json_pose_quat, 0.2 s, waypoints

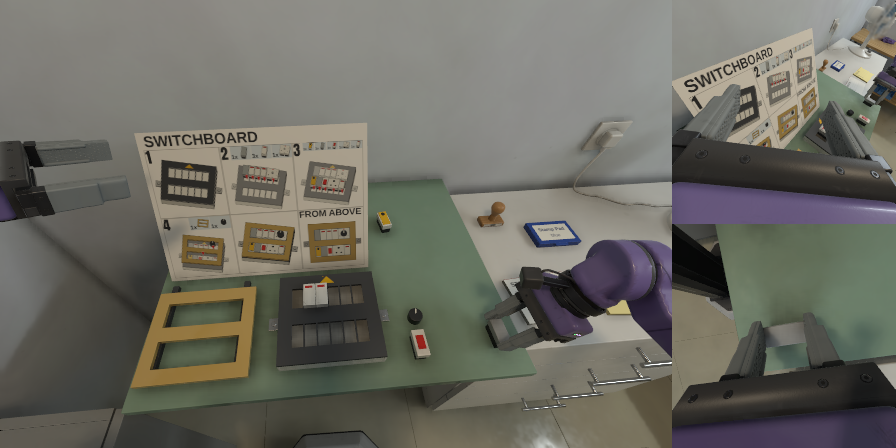R 310 -310 36, -1 45 -89, 100 3 0, 44. L 456 279 310, 55 -78 -29, -81 -58 2, 94. Base. Camera 128 -5 555, 65 -4 -76, -6 -100 0
{"right": {"position": [0.310, -0.310, 0.036], "rotation": [0.166, -0.678, -0.698, -0.160], "gripper": 0.044}, "left": {"position": [0.456, 0.279, 0.310], "rotation": [0.280, 0.719, -0.361, 0.524], "gripper": 0.094}, "base": [0.000, 0.000, 0.000]}

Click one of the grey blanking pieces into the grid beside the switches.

{"right": {"gripper": 0.034}, "left": {"position": [0.456, 0.280, 0.309]}}
